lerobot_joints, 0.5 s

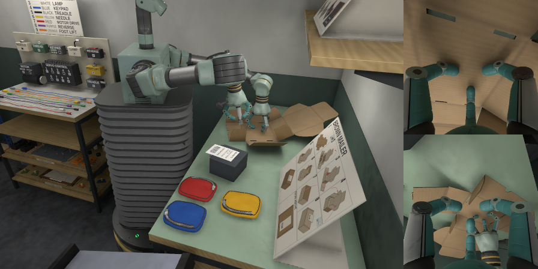R joints 109 32 -110 125 -119 83 157, 437 -108 125, 22 6 -97, -4 100 5, 35, tips 0 -26 133, 23 13 133, -22 13 133. L joints 80 15 -90 75 -127 96 78, 567 34 4, 3 -8 -100, 69 72 -4, 46, tips 0 31 133, 27 -16 133, -27 -15 132. Torso joints 310. Base. Camera 283 -1164 645, -1 87 -49, 100 2 1
{"right_j1.pos": 109.4, "right_j2.pos": 32.3, "right_j3.pos": -109.8, "right_j4.pos": 125.4, "right_j5.pos": -118.8, "right_j6.pos": 83.3, "right_j7.pos": 157.3, "right_grip.pos": 25, "right_thumb_x.pos": 0.0, "right_thumb_y.pos": -25.7, "right_thumb_z.pos": 132.6, "right_index_x.pos": 22.7, "right_index_y.pos": 12.8, "right_index_z.pos": 132.6, "right_middle_x.pos": -22.1, "right_middle_y.pos": 12.5, "right_middle_z.pos": 132.6, "left_j1.pos": 79.8, "left_j2.pos": 14.7, "left_j3.pos": -90.0, "left_j4.pos": 74.9, "left_j5.pos": -127.2, "left_j6.pos": 95.5, "left_j7.pos": 77.7, "left_grip.pos": 32, "left_thumb_x.pos": 0.0, "left_thumb_y.pos": 30.6, "left_thumb_z.pos": 133.1, "left_index_x.pos": 27.0, "left_index_y.pos": -15.8, "left_index_z.pos": 132.5, "left_middle_x.pos": -26.7, "left_middle_y.pos": -15.4, "left_middle_z.pos": 132.5, "t1.pos": 309.8, "forward.pos": 0.0, "left.pos": 0.0, "turn_left.pos": 0.0}

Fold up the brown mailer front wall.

{"right_j1.pos": 105.4, "right_j2.pos": 25.0, "right_j3.pos": -111.9, "right_j4.pos": 124.9, "right_j5.pos": -126.3, "right_j6.pos": 85.0, "right_j7.pos": 165.4, "right_grip.pos": 25, "right_thumb_x.pos": 0.0, "right_thumb_y.pos": -25.6, "right_thumb_z.pos": 132.5, "right_index_x.pos": 22.9, "right_index_y.pos": 12.8, "right_index_z.pos": 132.7, "right_middle_x.pos": -22.4, "right_middle_y.pos": 12.6, "right_middle_z.pos": 132.7, "left_j1.pos": 78.7, "left_j2.pos": 14.9, "left_j3.pos": -90.1, "left_j4.pos": 75.3, "left_j5.pos": -127.8, "left_j6.pos": 94.5, "left_j7.pos": 78.4, "left_grip.pos": 38, "left_thumb_x.pos": 0.0, "left_thumb_y.pos": 31.8, "left_thumb_z.pos": 134.9, "left_index_x.pos": 35.1, "left_index_y.pos": -22.8, "left_index_z.pos": 139.3, "left_middle_x.pos": -26.1, "left_middle_y.pos": -15.0, "left_middle_z.pos": 132.9, "t1.pos": 309.4, "forward.pos": -0.1, "left.pos": 0.0, "turn_left.pos": 0.0}
